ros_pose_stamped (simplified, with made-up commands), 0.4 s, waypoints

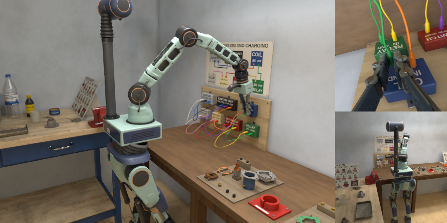R 623 -174 226, 27 -1 -96, 1 100 -1, 11. Base. Camera -521 -1186 599, 50 83 -25, 86 -52 0
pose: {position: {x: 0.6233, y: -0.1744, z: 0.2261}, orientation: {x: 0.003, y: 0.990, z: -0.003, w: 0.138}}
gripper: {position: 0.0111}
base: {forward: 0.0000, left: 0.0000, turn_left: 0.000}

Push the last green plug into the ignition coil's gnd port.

pose: {position: {x: 0.6391, y: -0.1749, z: 0.2270}, orientation: {x: 0.003, y: 0.990, z: -0.004, w: 0.140}}
gripper: {position: 0.0000}
